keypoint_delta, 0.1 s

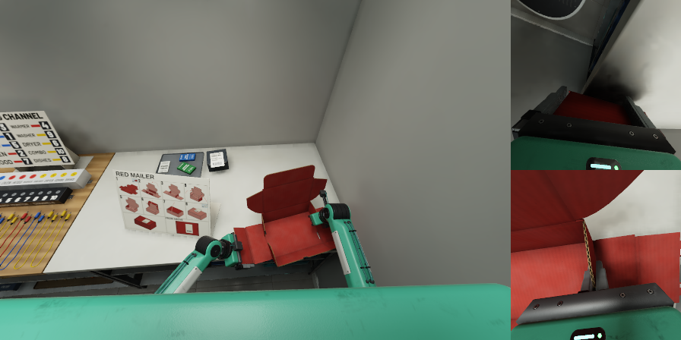R 278 813 389, -11 94 33, 95 0 31, 3. L -36 823 247, 62 77 17, -27 0 96, 110. Base. Head -2 49. Camera 851, 0 76 65, 100 0 0

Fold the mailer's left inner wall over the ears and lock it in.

R496509509507504487498504484 L513481501491507495486511503 E501500
